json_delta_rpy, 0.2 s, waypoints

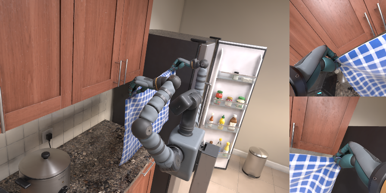R 317 -435 1564, 64 15 -76, 76 -31 58, 0, tips 16 45 123, 23 52 126, 5 47 125, -13 47 121, -27 49 109. L 322 119 1528, 54 -2 -84, -84 -9 -54, 0, tips 13 -43 124, 22 -49 125, 5 -51 126, -13 -47 121, -27 -49 109. Camera -118 1004 1886, 37 -86 -35, -89 -43 14

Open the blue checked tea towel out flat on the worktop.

{"right": {"position": {"x": -8.6, "y": -15.3, "z": -11.2}, "rotation": {"roll": 1.6, "pitch": 0.6, "yaw": -2.4}, "thumb": {"thumb_x": 5.3, "thumb_y": 36.1, "thumb_z": -22.5}, "index": {"index_x": -5.0, "index_y": -25.4, "index_z": -12.5}, "middle": {"middle_x": 0.3, "middle_y": -11.3, "middle_z": -7.1}, "ring": {"ring_x": 0.0, "ring_y": 0.7, "ring_z": -0.1}, "little": {"little_x": -0.9, "little_y": 0.6, "little_z": -0.1}}, "left": {"position": {"x": -13.4, "y": 5.4, "z": 21.7}, "rotation": {"roll": 3.7, "pitch": -1.1, "yaw": -0.4}, "thumb": {"thumb_x": 7.8, "thumb_y": -38.5, "thumb_z": -23.0}, "index": {"index_x": -4.5, "index_y": 23.5, "index_z": -12.5}, "middle": {"middle_x": -0.3, "middle_y": 13.9, "middle_z": -7.4}, "ring": {"ring_x": 0.0, "ring_y": -0.4, "ring_z": 0.3}, "little": {"little_x": -0.3, "little_y": -0.3, "little_z": 0.0}}}
